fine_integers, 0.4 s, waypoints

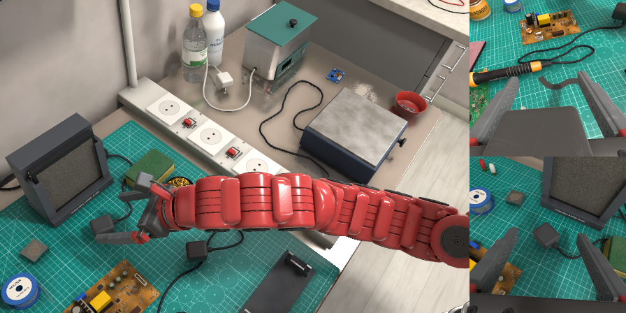R 787 -295 88, 73 -30 -62, -38 -92 0, 80. L 681 14 82, 48 -66 -58, -83 -56 -4, 80. Camera 685 89 750, -16 -61 -78, -99 12 11
78705,-29497,8837,26277,-5189,12797,8000,68132,1410,8224,21844,-11841,11617,8000

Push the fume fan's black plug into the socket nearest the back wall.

81556,-30583,4040,26102,-5648,12752,6800,68131,1419,8047,21844,-11846,11631,8000
